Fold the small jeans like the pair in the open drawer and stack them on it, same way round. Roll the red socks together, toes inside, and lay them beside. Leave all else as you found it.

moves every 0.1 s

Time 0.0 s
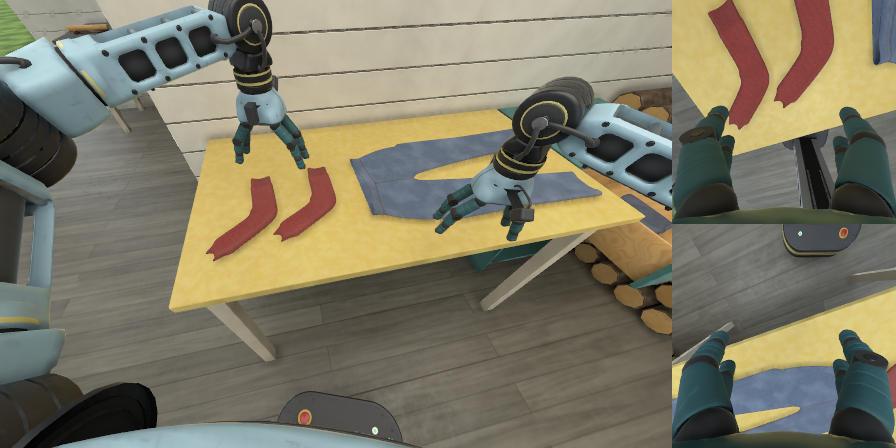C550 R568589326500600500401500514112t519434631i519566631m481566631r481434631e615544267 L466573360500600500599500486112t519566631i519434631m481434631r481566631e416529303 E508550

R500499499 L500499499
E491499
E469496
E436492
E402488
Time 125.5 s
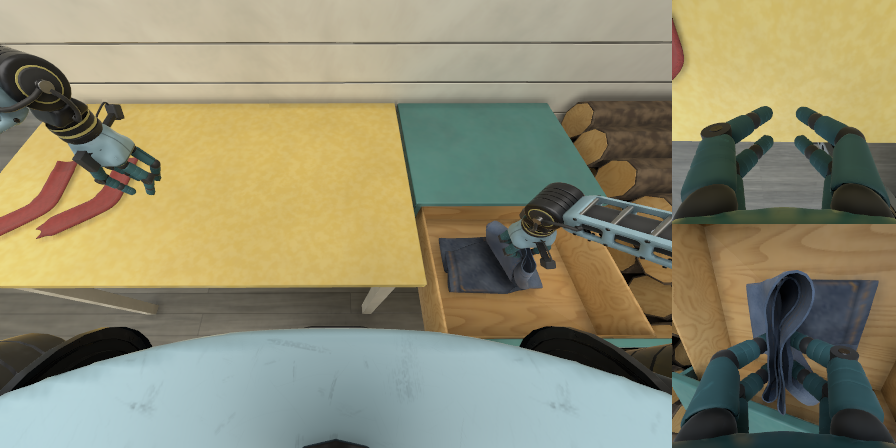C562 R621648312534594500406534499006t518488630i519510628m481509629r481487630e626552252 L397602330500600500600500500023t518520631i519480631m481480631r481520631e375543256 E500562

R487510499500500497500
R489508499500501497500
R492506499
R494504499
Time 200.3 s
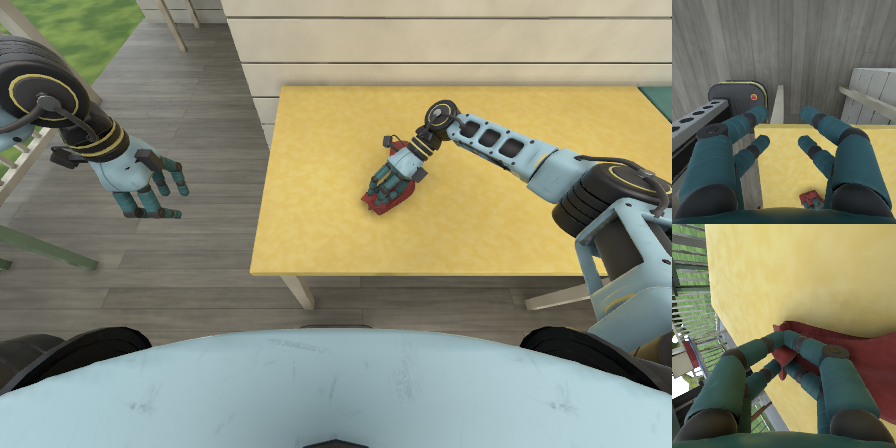C562 R527627339442572462560570539000t519496630i519505630m481507630r481491631e594569294 L423592312500600500500500600032t518525631i519476631m481476631r481524631e374543253 E500562

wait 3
R500499499501500500500t500519488i500470478m500471480r500533477
R499499498t500505496i500487491m500487492r500516490
R499498498501500499500t500488500i500510499m500508500r500495498
R498497497501500498500t500482501i500518501m500515501r500487500
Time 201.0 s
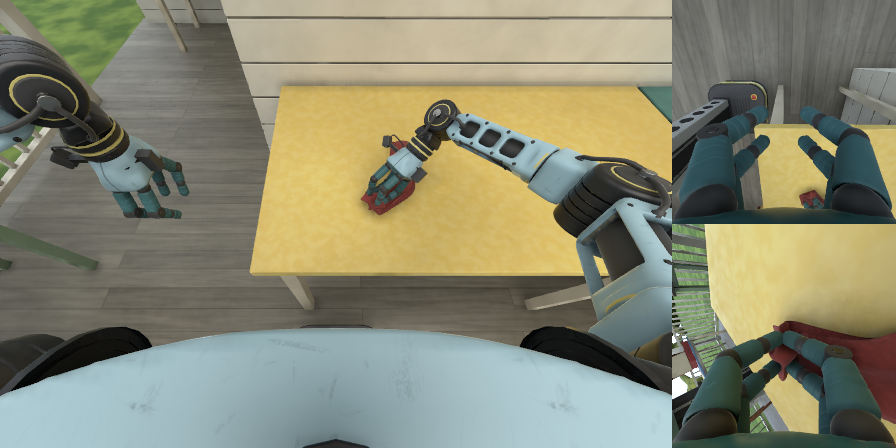C562 R526627339442572462560569540000t519492629i519506629m481509629r481490630e594569294 L423592312500600500500500600032t518525631i519476631m481476631r481524631e374543253 E500562

R497496497501500498500m500517502r500485501
R497496497502500498500m500512501r500489501
R497496497502500498500i500506501m500505501r500495501
R497497496i500505500m500501500r500499500
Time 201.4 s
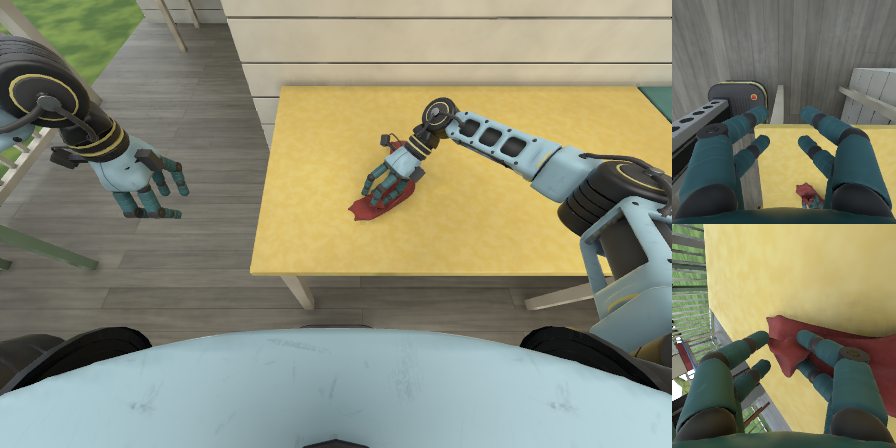C562 R525625338444575464562566541029t519477631i519522631m481524631r481476631e595568294 L423592312500600500500500600032t518525631i519476631m481476631r481524631e374543253 E500562

R497497496501500498500i500504500
R497497497501500498500m500499500
R498497498
R499497498501500499500
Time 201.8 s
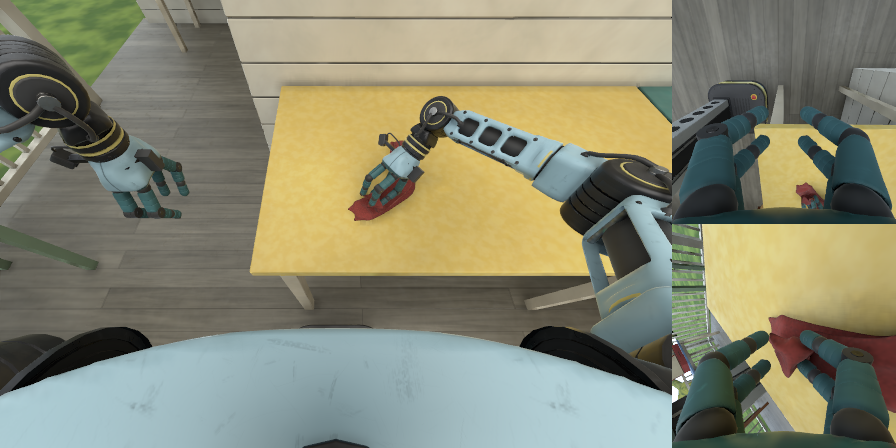C562 R524625337446576465564565542031t519477631i519524631m481523631r481477631e595567294 L423592312500600500500500600032t518525631i519476631m481476631r481524631e374543253 E500562

Ri500499500
hold
hold
hold
R502498500501500498500t500503500i500496500m500497500r500504500e500494502
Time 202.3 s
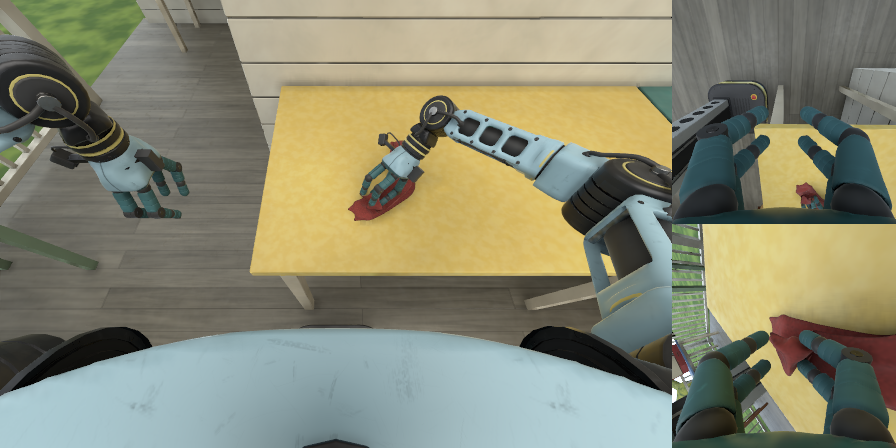C562 R524624337446577465564564542031t519477631i519524631m481523631r481477631e596567294 L423592312500600500500500600032t518525631i519476631m481476631r481524631e374543253 E500562

R504495501503500496500t500506499i500491498m500490498r500510498
R505492502505500492500t500503500i500497500m500497500r500503500
R506489502507500489500t500507498i500488496m500487496r500512496
R503487501509500486500t500499501i500501501m500501501r500499501
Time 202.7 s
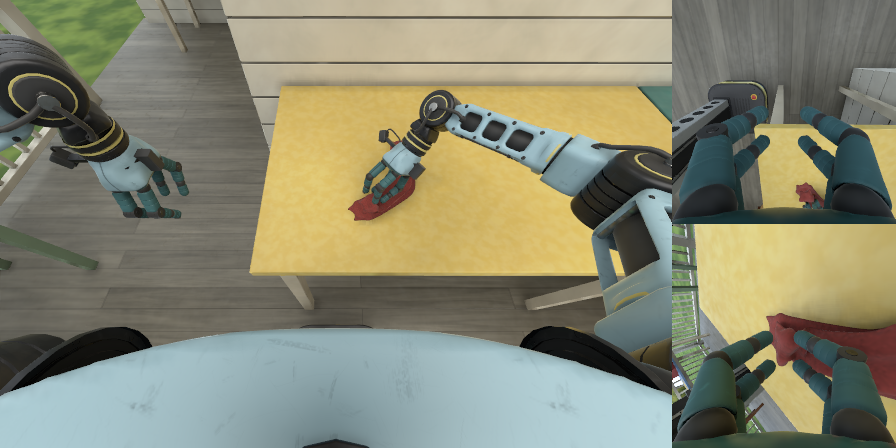C562 R525622338452582469568557545019t519482630i519517630m481516630r481484630e597563295 L423592312500600500500500600032t518525631i519476631m481476631r481524631e374543253 E500562

R499486498510500485500m500504501r500497501
R494486495511500484500
R490486493511500484500i500503501
R488489491510500484500
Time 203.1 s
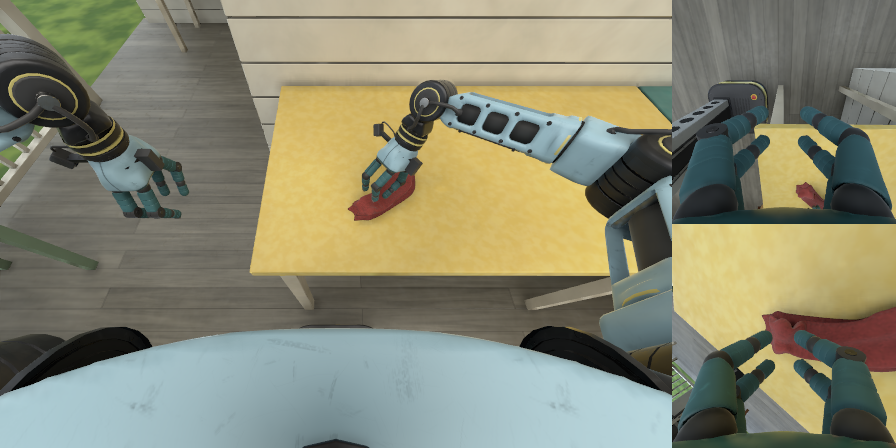C562 R524618337468592479577538551022t519480631i519519631m481519631r481481631e597557296 L423592312500600500500500600032t518525631i519476631m481476631r481524631e374543253 E500562

R486492490510500485500
R485496489510500485500
R483499488510500485500
R482502487510500485500
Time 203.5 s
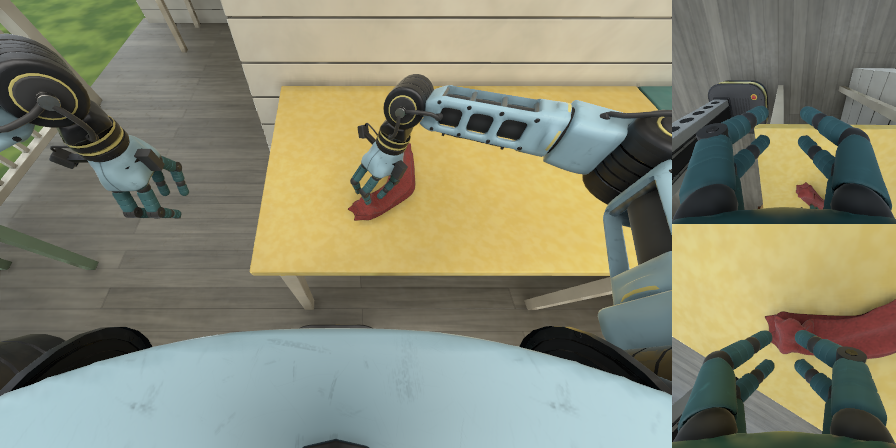C562 R520617334485598490582518554023t519480631i519519631m481520631r481481631e592552299 L423592312500600500500500600032t518525631i519476631m481476631r481524631e374543253 E500562

R481504486510500486500
R484505488508500488500
R488505490506500491500
R493503494
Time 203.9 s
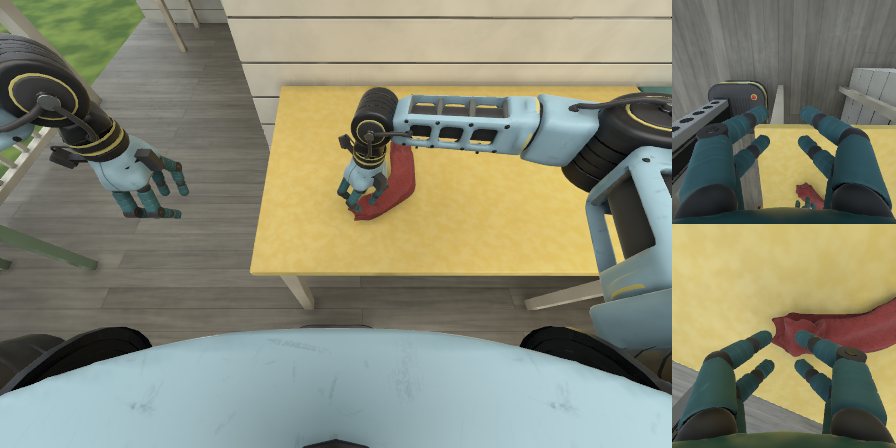C562 R515618331499600499584502555023t519480631i519519631m481520631r481481631e585550303 L423592312500600500500500600032t518525631i519476631m481476631r481524631e374543253 E500562

hold
hold
hold
R502501500
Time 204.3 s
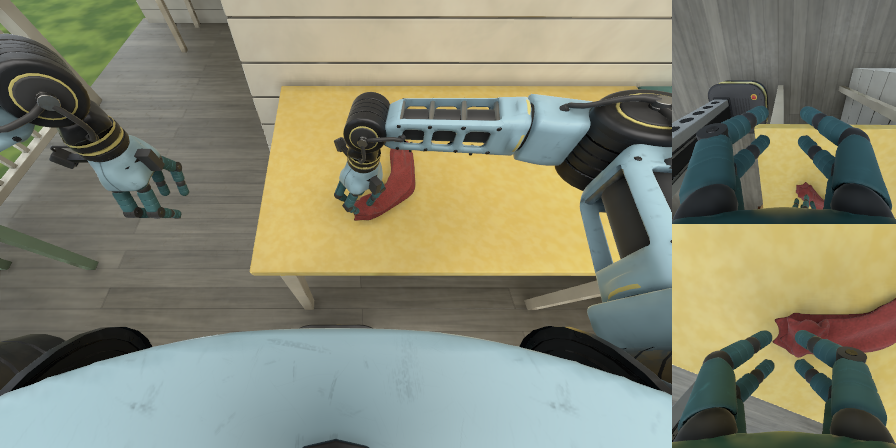C562 R513619330501600501584498555023t519480631i519519631m481520631r481481631e583550303 L423592312500600500500500600032t518525631i519476631m481476631r481524631e374543253 E500562

R503504501
R505508503
R506511504
R505513503
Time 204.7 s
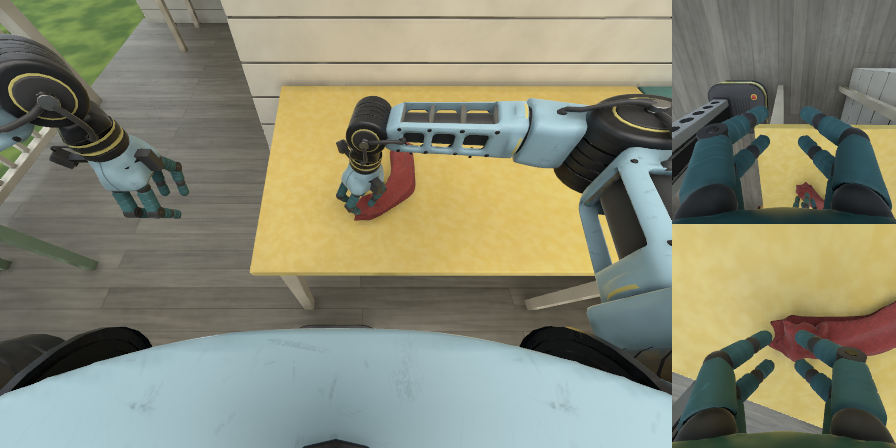C562 R515622331501600501584498555023t519480631i519519631m481520631r481481631e584551303 L423592312500600500500500600032t518525631i519476631m481476631r481524631e374543253 E500562

R504514502
R503514501
R502515500
R502515500
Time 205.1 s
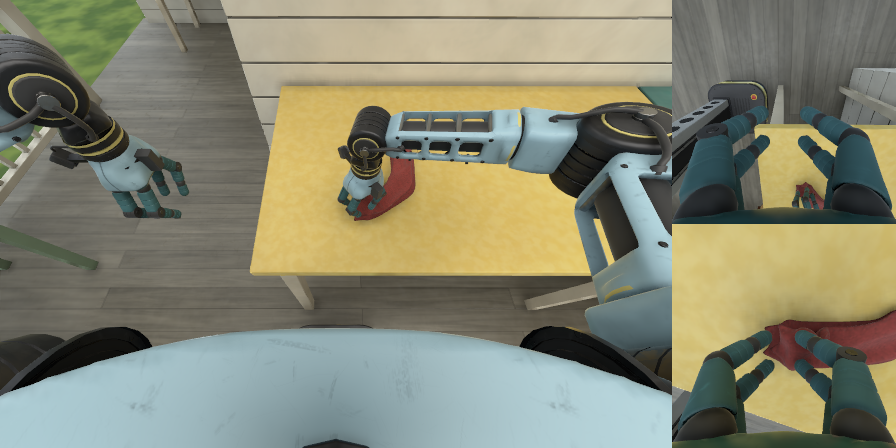C562 R515627332501600501584498555023t519480631i519519631m481520631r481481631e584553303 L423592312500600500500500600032t518525631i519476631m481476631r481524631e374543253 E500562

R501515500
R501512499
R501509499
R501505499
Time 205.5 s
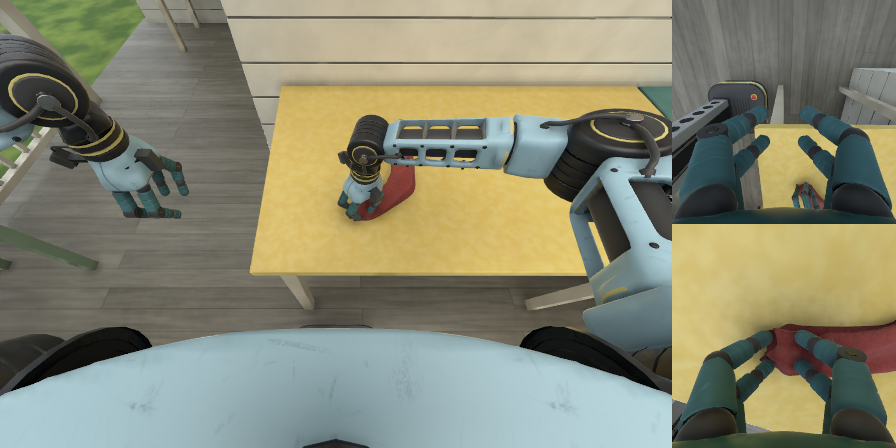C562 R516630332502600501584498555023t519480631i519519631m481520631r481481631e583556303 L423592312500600500500500600032t518525631i519476631m481476631r481524631e374543253 E500562

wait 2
Rm500500501
Ri500501501
hold
Rt500505500i500496500m500496500r500504500
hold
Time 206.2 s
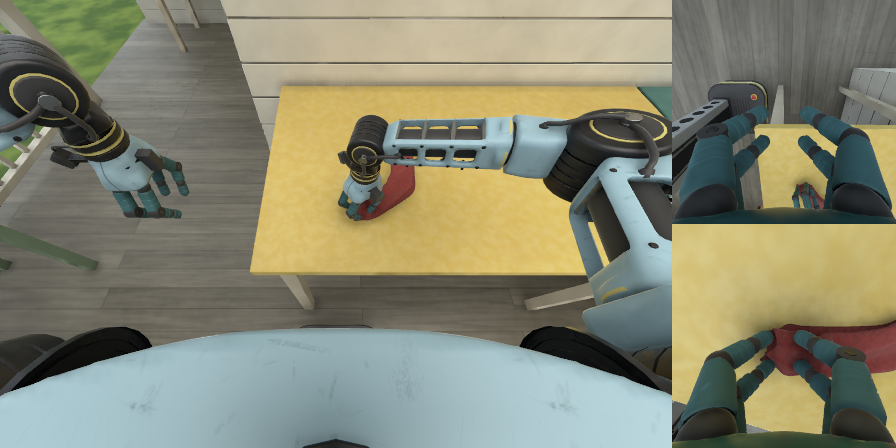C562 R516630333502600502584497555019t519483631i519518631m481518631r481482631e583556303 L423592312500600500500500600032t518525631i519476631m481476631r481524631e374543253 E500562

Rt500505500i500496500m500496500r500504500
Rt500505500i500496500m500496500r500504500
R501503499500500500500t500505500r500504500
Rt500505500i500496501m500502501r500504501
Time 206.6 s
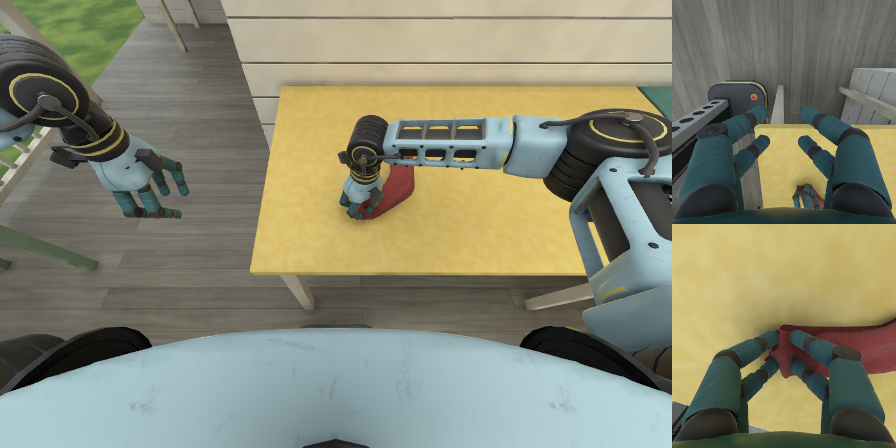C562 R516630333502600502584497555009t519489631i519514630m481515630r481487631e583556303 L423592312500600500500500600032t518525631i519476631m481476631r481524631e374543253 E500562

Rt500505500r500504500
Rt500505500i500496501r500505500
R501503499500500500500t500505500i500495500r500505500
Rt500505500i500495500r500505500
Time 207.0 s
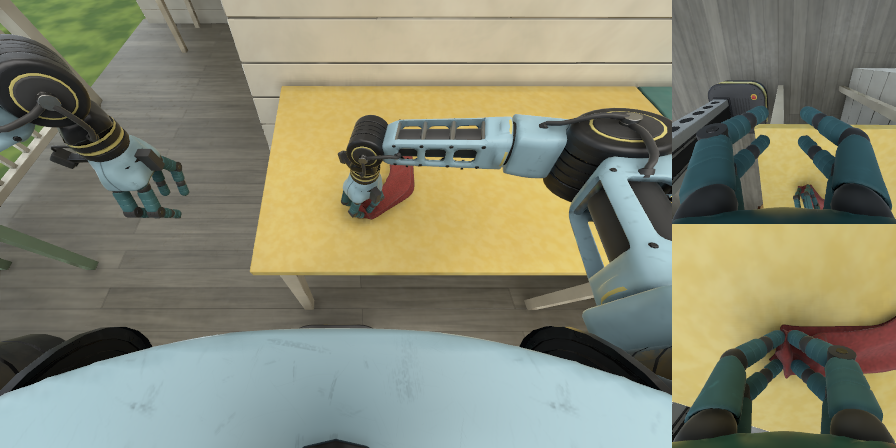C562 R516630333502600502584497555001t519494632i519511631m481515631r481492631e583555303 L423592312500600500500500600032t518525631i519476631m481476631r481524631e374543254 E500562

Rt500506500i500499500r500505500
Rr500505500
Rt500502499r500505500
Rt500507497i500492497m500494498r500506497
Rt500517491i500477489m500479491r500520488
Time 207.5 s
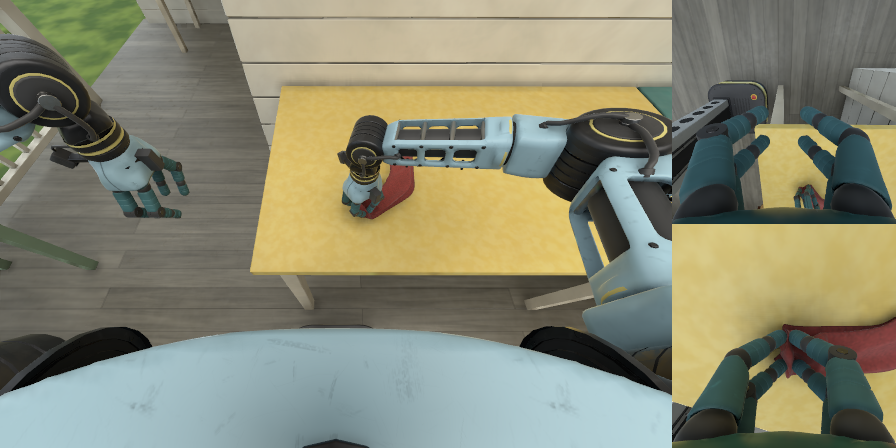C562 R516630333502600503584497555001t519496632i519512632m481517631r481497632e583555304 L423592312500600500500500600032t518525631i519476631m481476631r481524631e374543254 E500562

Rt500525484i500465478m500467481r500530477
Rt500528481i500461473m500464477r500533473
hold
Ri500462474
R502501499
R503498499498500501500m500465478
R504495500497500503500
R504491501496500505500
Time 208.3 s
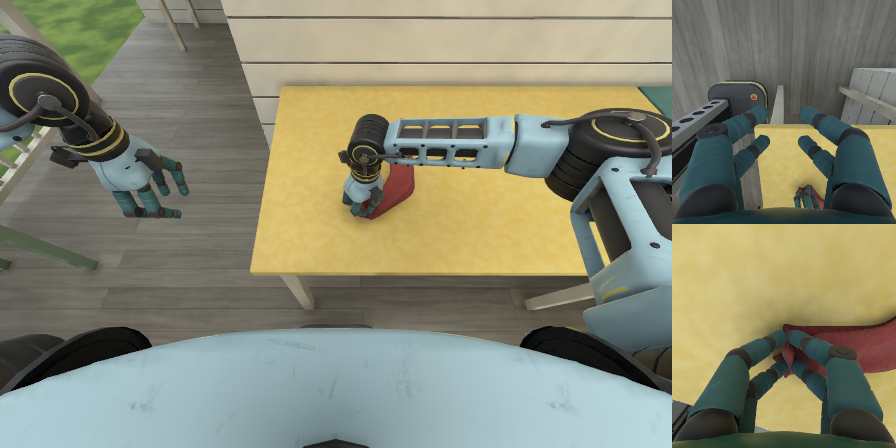C562 R516630333501600501584498555000t519496632i519512631m481514630r481498630e584555303 L423592312500600500500500600032t518525631i519476631m481476631r481524631e374543253 E500562

R505487502496500507500
R505485502495500508500
R507487502494500509500
R507489503493500510500
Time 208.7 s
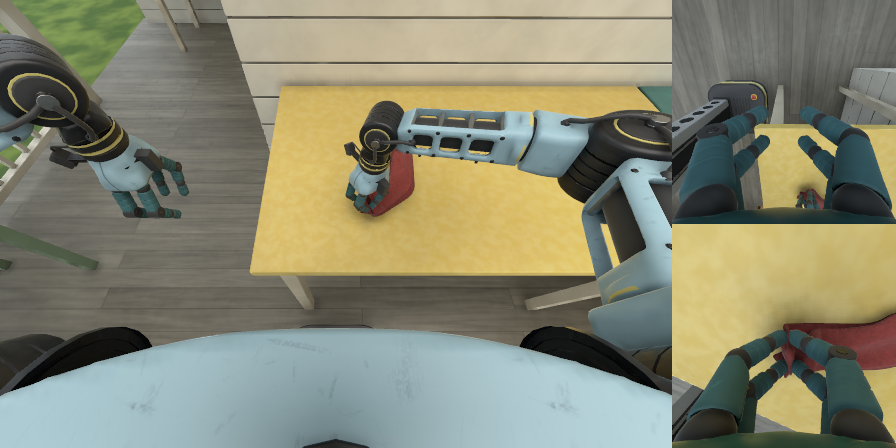C562 R517625333493600496583508555000t519496632i519512631m481514630r481498630e588555301 L423592312500600500500500600032t518525631i519476631m481476631r481524631e374543253 E500562

R508492504493500510500
R509492505494500510500
R509494505494500510500
R510494504494500510500
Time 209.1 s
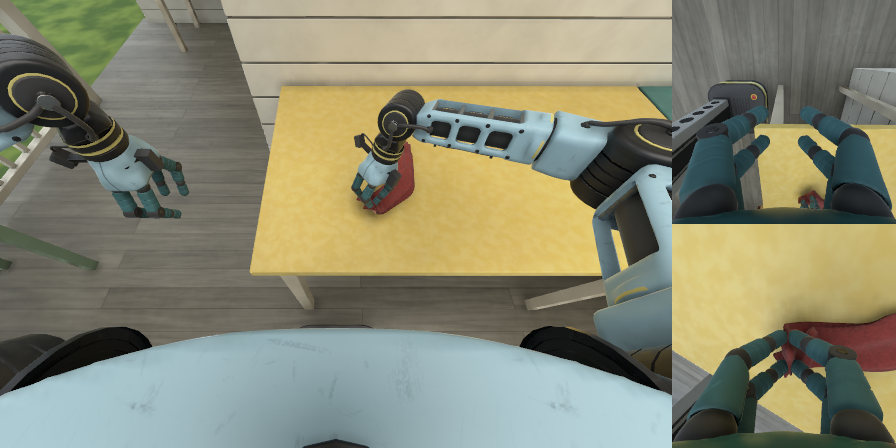C562 R520623335481598488582522554000t519496632i519512631m481514630r481498630e592556299 L423592312500600500500500600032t518525631i519476631m481476631r481524631e374543253 E500562

R510496505493500510500
R510496505493500510500
R510498505493500510500
R510498505494501510500
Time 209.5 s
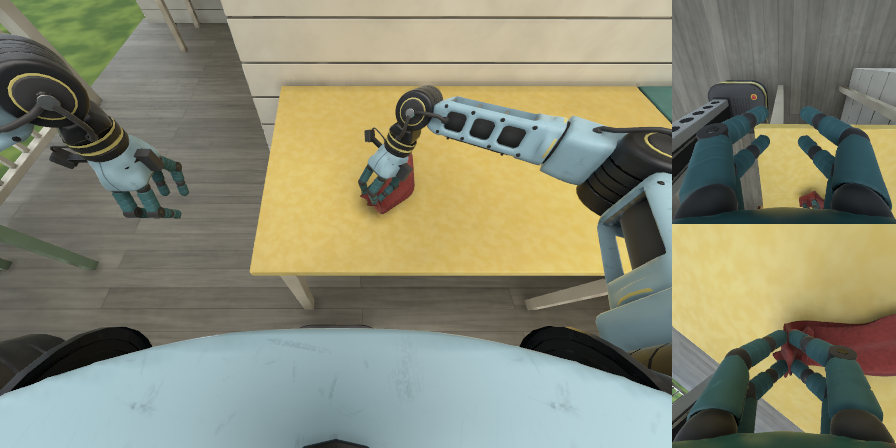C562 R522621337470593480578536551000t519496632i519512631m481514630r481498630e595558297 L423592312500600500500500600032t518525631i519476631m481476631r481524631e374543253 E500562

R511500506494500510500
R511501506494500510500
R512503506493500510500
R512504506493500510500
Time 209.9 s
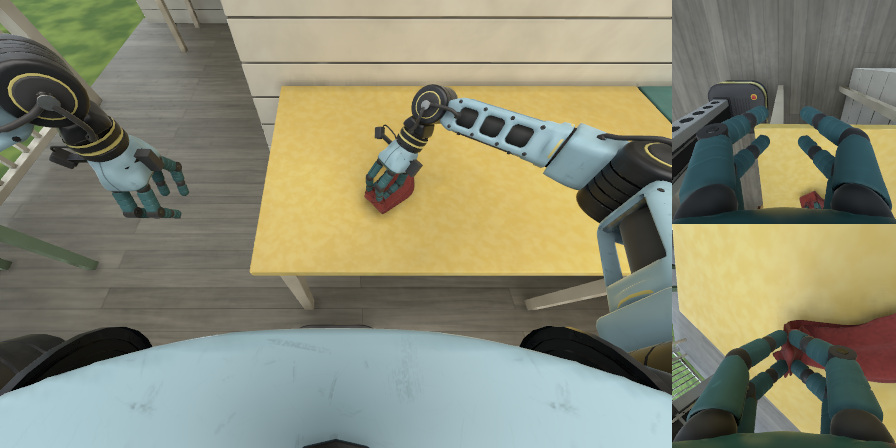C562 R525622339460588473573548548000t519496632i519512631m481514630r481498630e596561295 L423592312500600500500500600032t518525631i519476631m481476631r481524631e374543253 E500562

R511505506494500510500
R511507506495500510500
R510506505496501508500
R509506504496501507500
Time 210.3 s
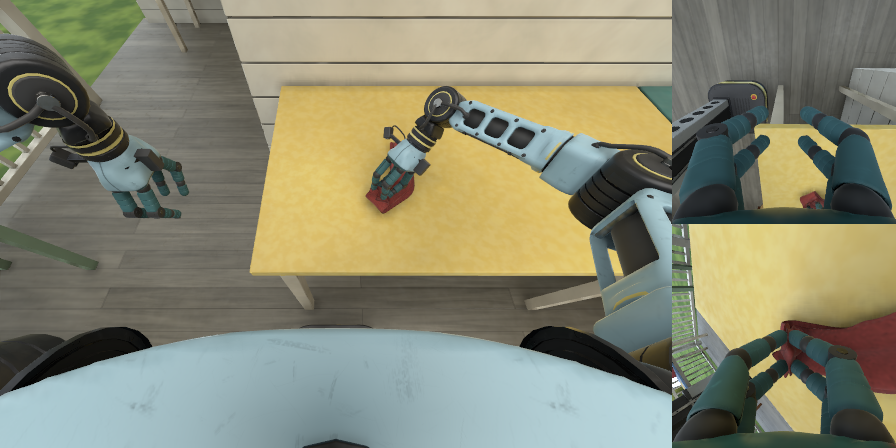C562 R528623341451581468568558545000t519496632i519512631m481514630r481498630e596564295 L423592312500600500500500600032t518525631i519476631m481476631r481524631e374543253 E500562

R506505503497500505500
R504504502497500504500
hold
hold
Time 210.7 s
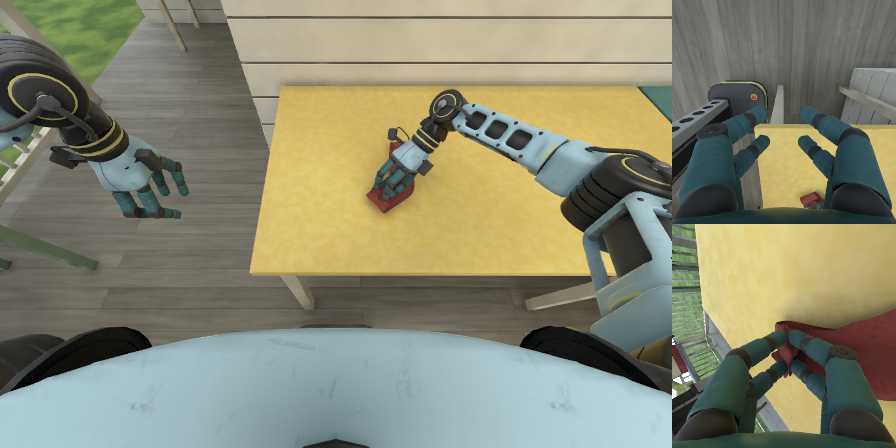C562 R530625342446577465564564542000t519496632i519512631m481514630r481498630e595566295 L423592312500600500500500600032t518525631i519476631m481476631r481524631e374543253 E500562

R501500499
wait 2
R502500500502500497500t500523484i500466477m500469481r500529477
R503501501504500494500t500506493i500483490m500484492r500510491
R504501501506500492500t500486499i500505499m500504500r500486500
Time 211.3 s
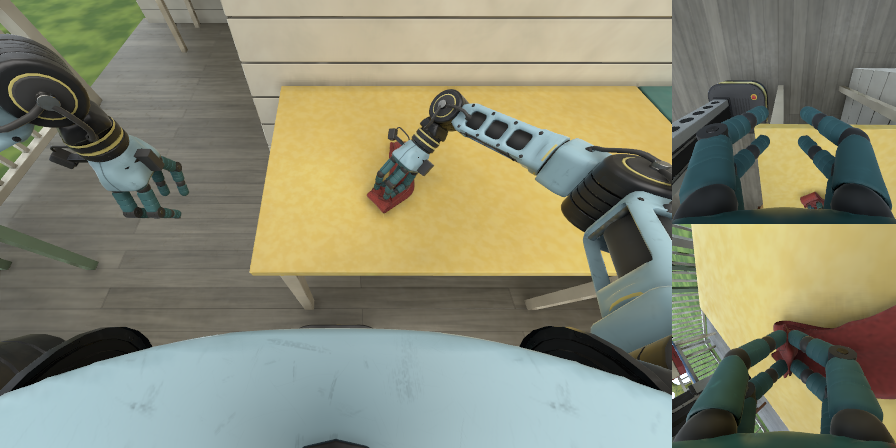C562 R531625342448579466566562543000t519495631i519511630m481514630r481497630e595565295 L423592312500600500500500600032t518525631i519476631m481476631r481524631e374543253 E500562

R504501501506500491500t500479500i500515500m500512501r500477501e502489502
R505502502507500490500t500478501i500518502m500515502r500476501
R505502502507500489500t500489501i500512502m500510502r500485501
R505503502508500488500r500495500
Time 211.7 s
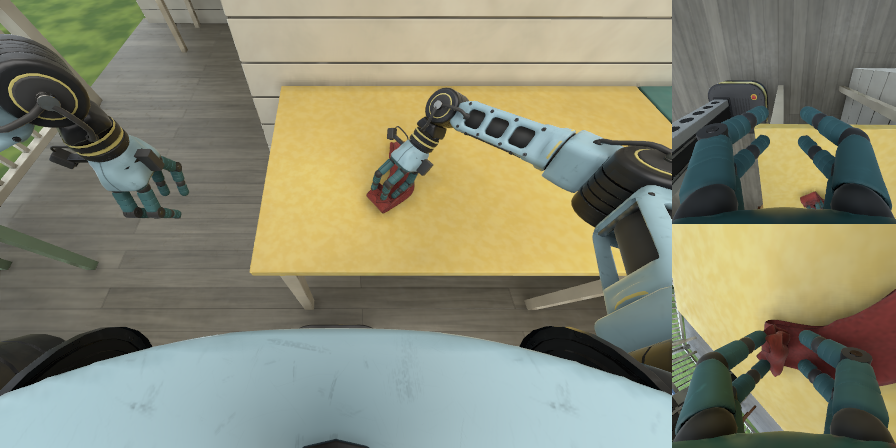C562 R532626343457586473572551547035t519473631i519525631m481525631r481474631e596562295 L423592312500600500500500600032t518525631i519476631m481476631r481524631e374543253 E500562

R506502502509500487500t500501500i500501500m500501500
R506502503509500487500
R506502503509500486500
R506502503509500485500
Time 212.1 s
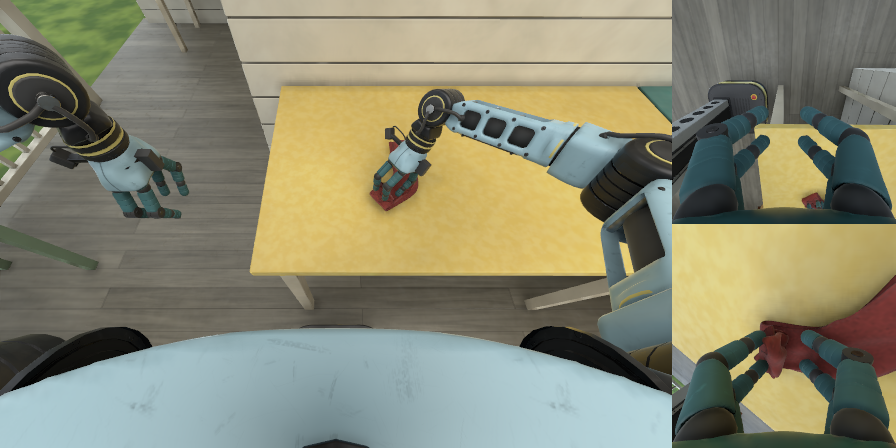C562 R535627345471594482579534551035t519474631i519525631m481526631r481474631e596559296 L423592312500600500500500600032t518525631i519476631m481476631r481524631e374543253 E500562

R506502503510500485500
R505501502510500485500
R504500502510500485500
R503499501510500485500
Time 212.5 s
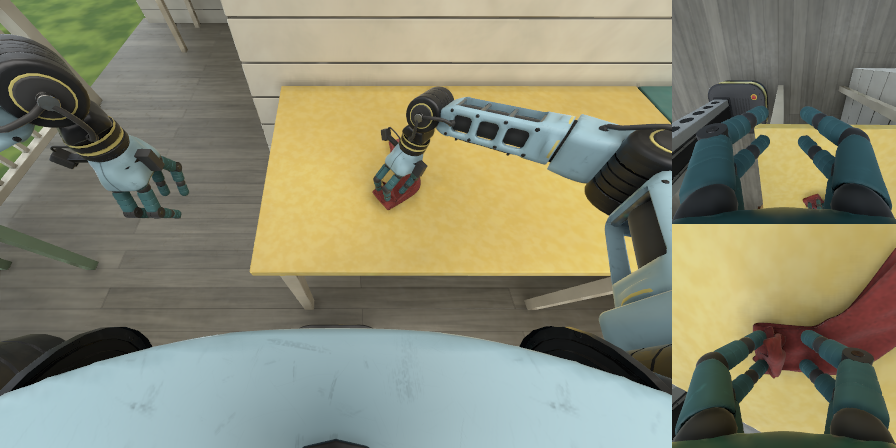C562 R537628346488599492583514554035t519474631i519526631m481526631r481474631e595556297 L423592312500600500500500600032t518525631i519476631m481476631r481524631e374543253 E500562

R502498501510500486500
R502498500509500486500
R502498500508500487500r500501500
R501499499506500491500
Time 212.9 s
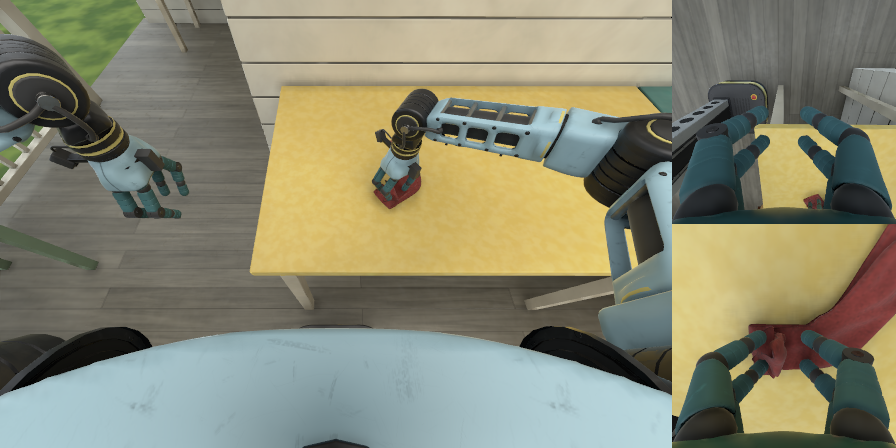C562 R538628347502600502584497554035t519474631i519526631m481526631r481474631e593553299 L423592312500600500500500600032t518525631i519476631m481476631r481524631e374543253 E500562

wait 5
R501500499
R501501499t500501500
Rr500501501
hold
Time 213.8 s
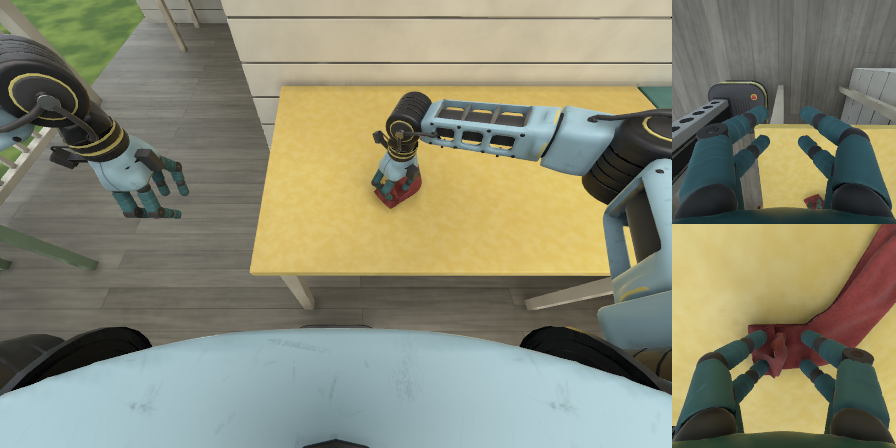C562 R538628347508599506584490554034t519475631i519526631m481526631r481475631e592553299 L423592312500600500500500600032t518525631i519476631m481476631r481524631e374543253 E500562

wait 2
R501498499
R501496499
R500493498t500499500r500500499
R500492498
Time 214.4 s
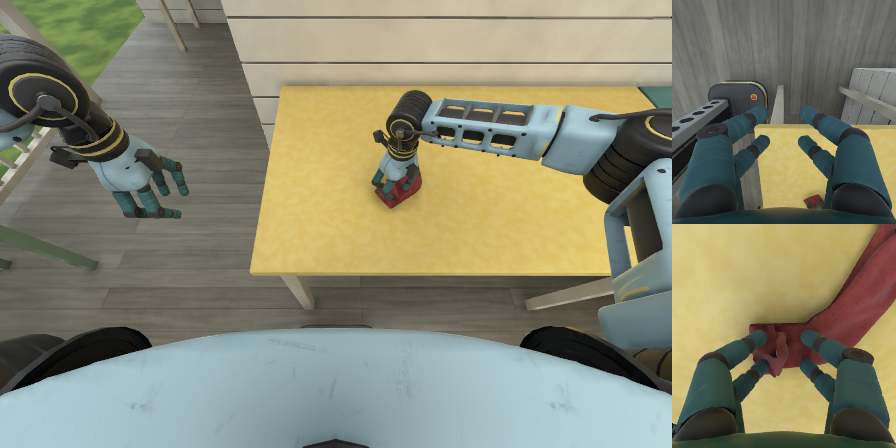C562 R538627347508599506584490554034t519475631i519526631m481526631r481475632e593552299 L423592312500600500500500600032t518525631i519476631m481476631r481524631e374543253 E500562

R500491498
R500492499
hold
R500497499
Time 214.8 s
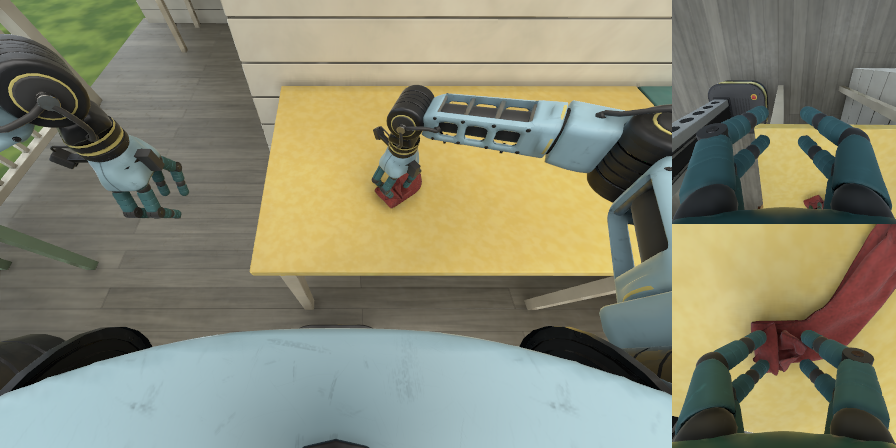C562 R538624346508599506584490554035t519474631i519526631m481526631r481475631e593551299 L423592312500600500500500600032t518525631i519476631m481476631r481524631e374543253 E500562

hold
hold
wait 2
R498495498499499501500
R496491496498499502500
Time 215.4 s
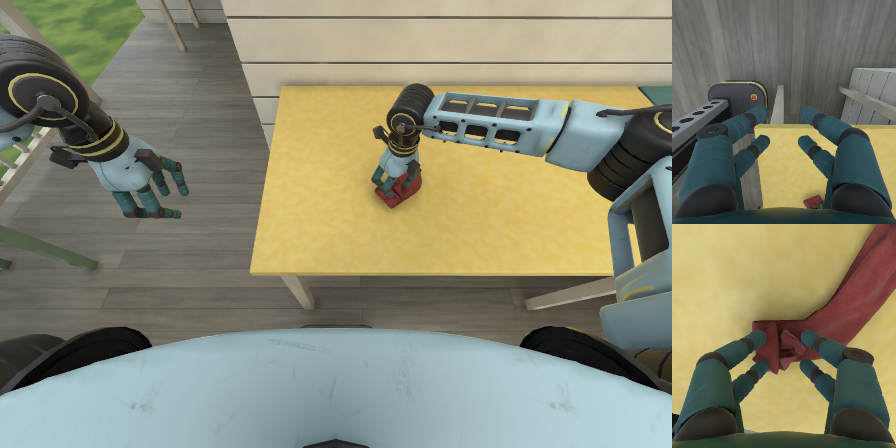C562 R537623346508600505583490554035t519474631i519526631m481526631r481475631e593551299 L423592312500600500500500600032t518525631i519476631m481476631r481524631e374543253 E500562

R492491494498500503500
R489495492498500504500
R487499490498500503500
R487502490498500503500
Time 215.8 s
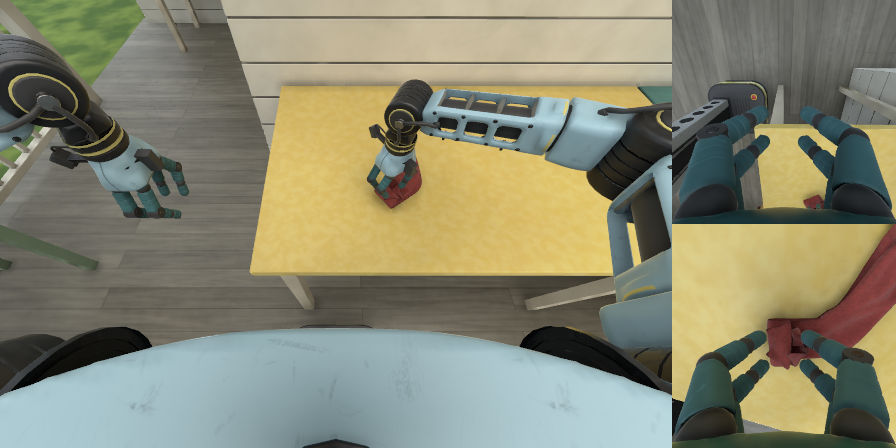C562 R533622344504600503584495555035t519474631i519526631m481526631r481475631e593551299 L423592312500600500500500600032t518525631i519476631m481476631r481524631e374543253 E500562

R491502492
hold
hold
R500499499
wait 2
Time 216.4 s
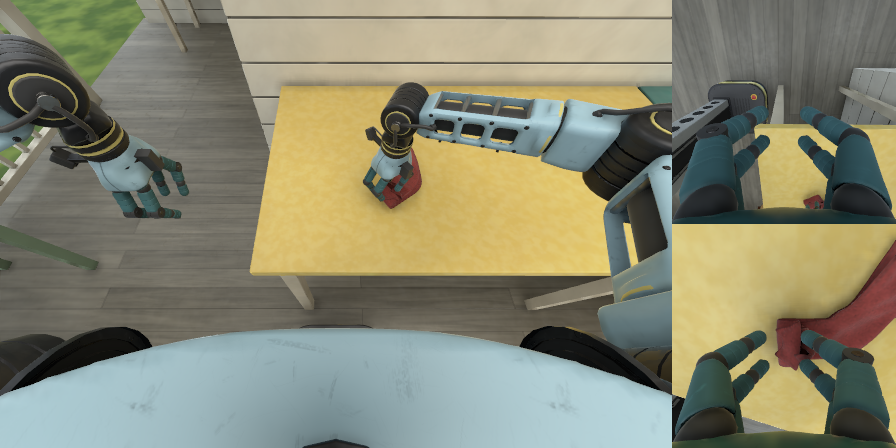C562 R531622342503600502584496555035t519474631i519526631m481526631r481475631e592551299 L423592312500600500500500600032t518525631i519476631m481476631r481524631e374543253 E500562

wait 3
R501499499
hold
hold
R501500499501500498500
R501502499503500496500
R502504498505500492500
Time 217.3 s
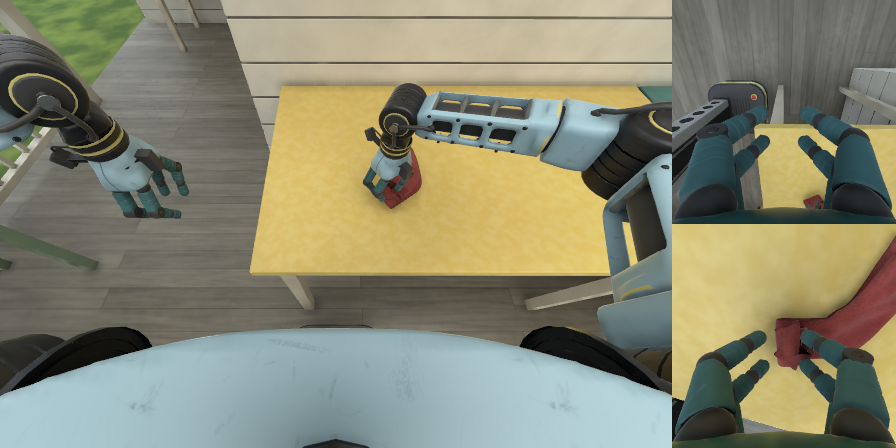C562 R531622342506600504584493554035t519474631i519526631m481526631r481475631e591551300 L423592312500600500500500600032t518525631i519476631m481476631r481524631e374543253 E500562

R502506497507500490500
R503507497508500488500
R502508498508500488500
R501509498508500488500
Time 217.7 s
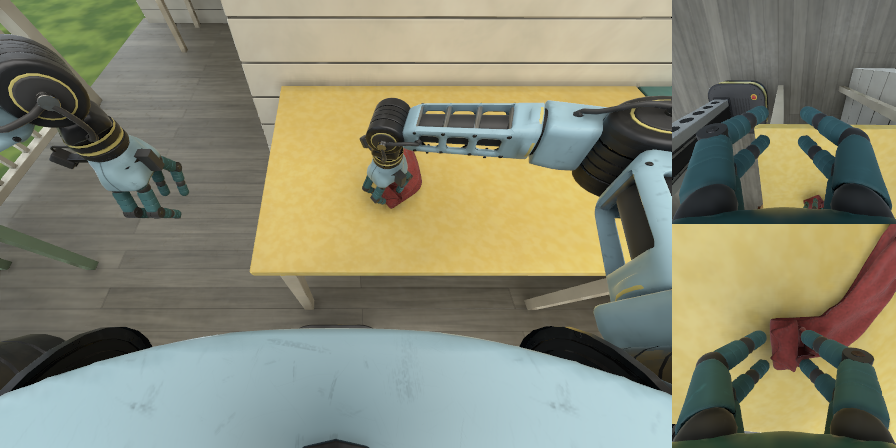C562 R532625342519597512582477553035t519474631i519526631m481526631r481475631e588551301 L423592312500600500500500600032t518525631i519476631m481476631r481524631e374543253 E500562

R500510499508500488500
R500509499507500489500
R500508499506500492500
R501505499504500495500
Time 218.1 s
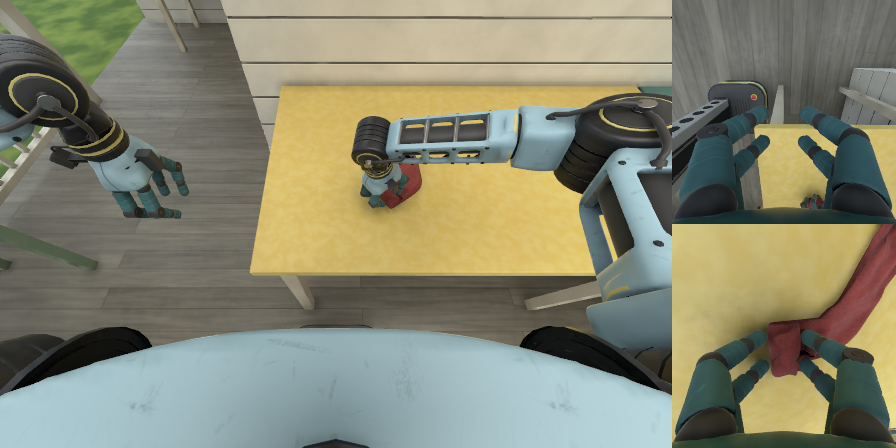C562 R533628342530593520578464551035t519474631i519526631m481526631r481475631e583551303 L423592312500600500500500600032t518525631i519476631m481476631r481524631e374543253 E500562

hold
hold
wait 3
R501500499500500499500t500505500i500495500m500495500r500504500
R501501499501500499500
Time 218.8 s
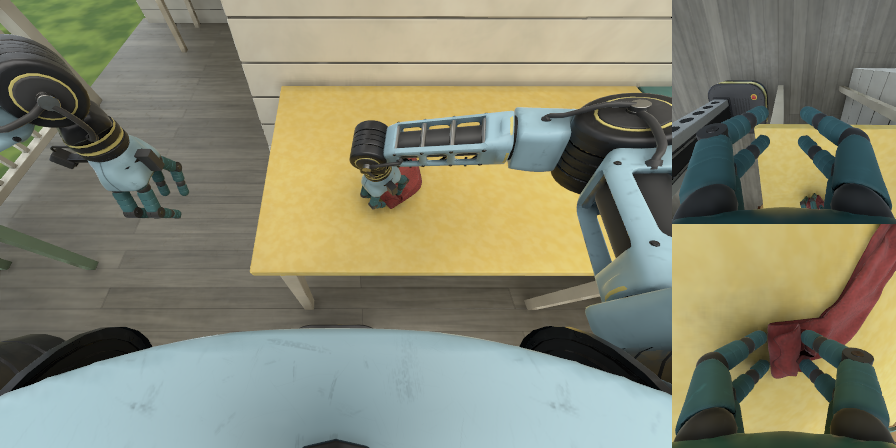C562 R533628342531593521578462550035t519474631i519526631m481526631r481475631e582551304 L423592312500600500500500600032t518525631i519476631m481476631r481524631e374543253 E500562

R501501499501500498500t500505500i500495500m500495500r500504500
R501501499502500498500t500505500i500495500m500495500r500504500
R501500499502500498500t500505500i500495500m500495500r500504500
R501500499502500497500t500505500i500495500m500495500r500504500
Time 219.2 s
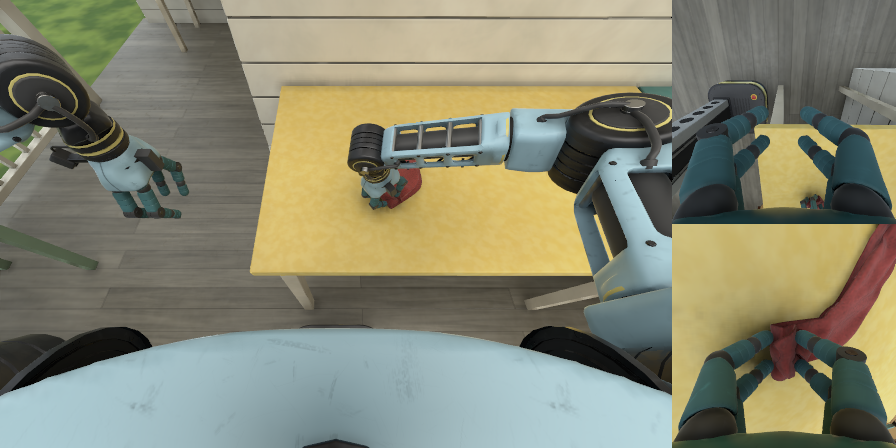C562 R533629342534592522577460550020t519482631i519519631m481519631r481481631e581552304 L423592312500600500500500600032t518525631i519476631m481476631r481524631e374543253 E500562

R500500499502500497500t500505500i500495500m500495500r500504500
R500501499502500497500t500505500i500495500m500495500r500504500
R500501499502500497500t500505500i500495500m500495500r500504500
Rt500505500i500495500m500495500r500504500
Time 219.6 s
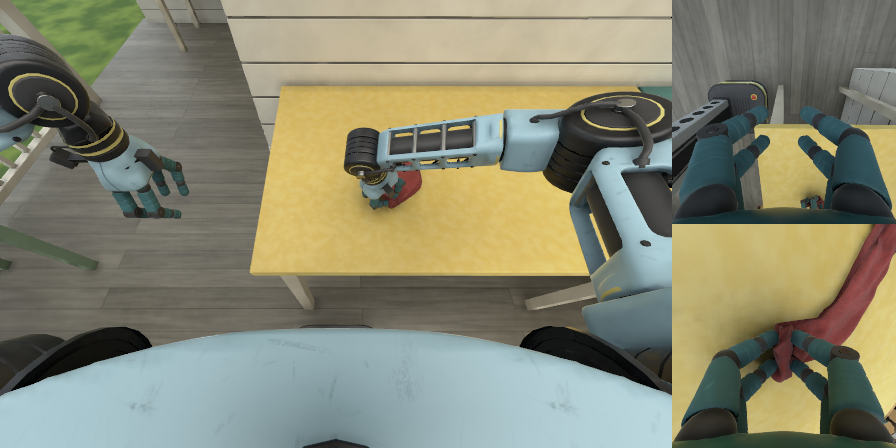C562 R533629342537590524575456549009t519488631i519513631m481514631r481485631e579552305 L423592312500600500500500600032t518525631i519476631m481476631r481524631e374543253 E500562

R501500499501500498500t500505500i500495500m500495500r500504500
R502500499t500505500i500494500m500494500r500505500
R502500499501500499500t500506500i500494500m500494500r500499500
R501500499501500499500t500507499i500493499m500493499r500499500
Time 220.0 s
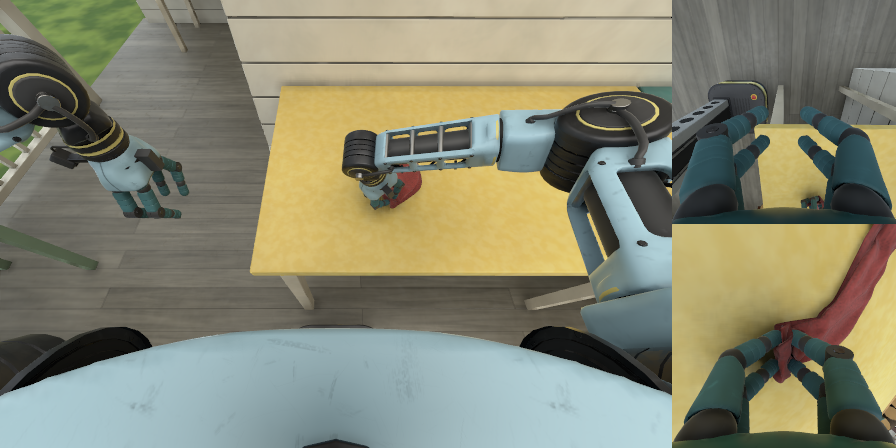C562 R533629342539589525574454548003t519492632i519511633m481511632r481487632e579552305 L423592312500600500500500600032t518525631i519476631m481476631r481524631e374543253 E500562

R501500499t500502499i500496499m500492499
Ri500496498m500492499
Rm500491499
Rt500508497i500489496m500491496r500507498
Rt500512495i500483493m500486492r500513495
Rt500515493i500479490m500481489r500519492
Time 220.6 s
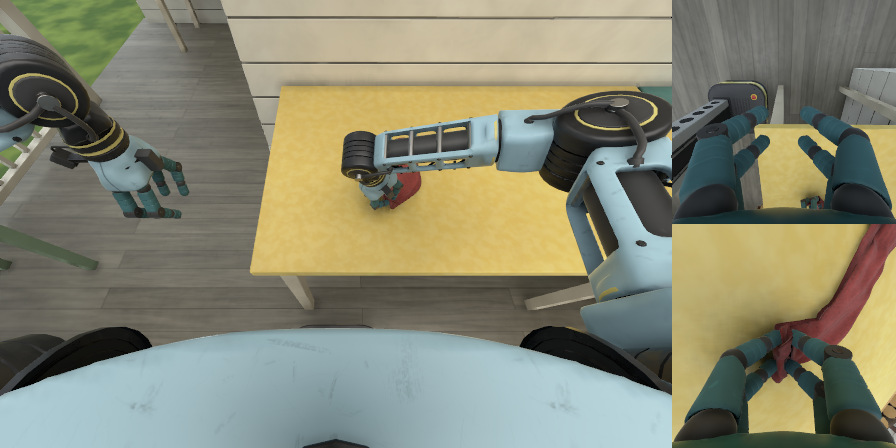C562 R533629342539588526574453548001t518493632i519510633m481507632r481486631e578552305 L423592312500600500500500600032t518525631i519476631m481476631r481524631e374543253 E500562

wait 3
R501498500499500502500
R502497500498500503500
R503494500497500506500
R503492500495500508500
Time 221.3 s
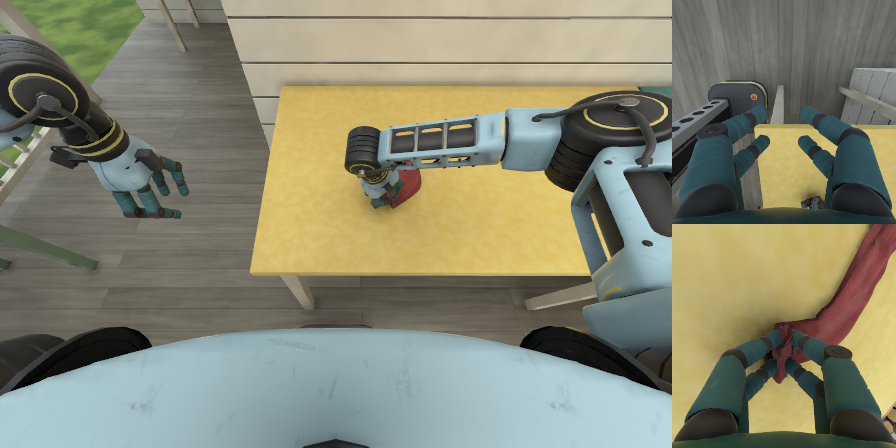C562 R533628342536590523576457549001t518493632i519510632m481507632r481486631e580551304 L423592312500600500500500600032t518525631i519476631m481476631r481524631e374543253 E500562

R504490501493500511500
R505489502492500513500
R506490503491500515500
R506491503490500516500
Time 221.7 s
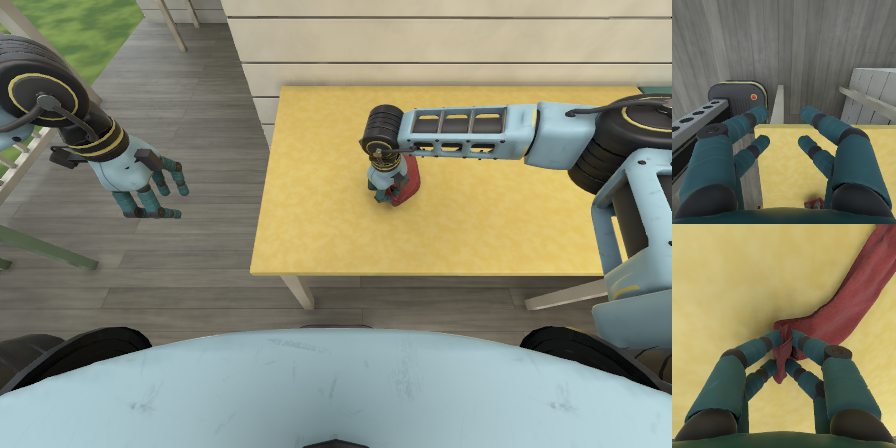C562 R534625343522597514581474553001t518492632i519510632m481506632r481486631e587550302 L423592312500600500500500600032t518525631i519476631m481476631r481524631e374543253 E500562

R507492503489500517500
R507493504489500517500
R508494504489500517500
R509495504489500517500
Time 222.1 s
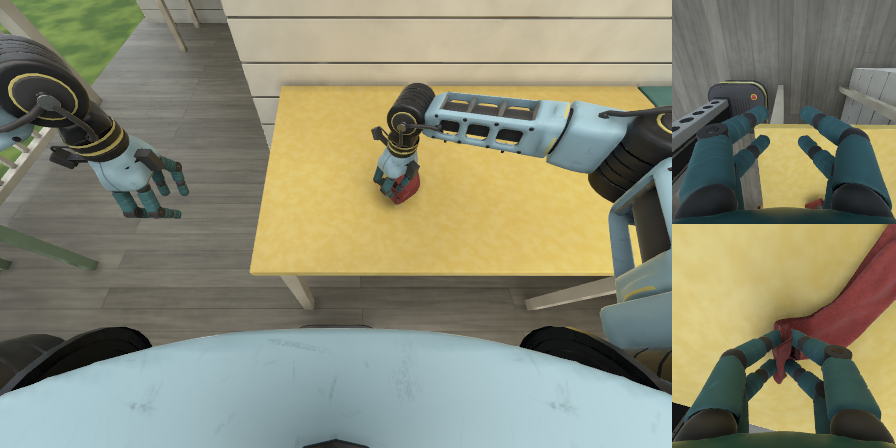C562 R536623344502600502584497555001t518492632i519510632m481506632r481486631e593551299 L423592312500600500500500600032t518525631i519476631m481476631r481524631e374543253 E500562

R509496504489500517500
R509497504489500517500
R508498505490500517500
R509499504489500517500
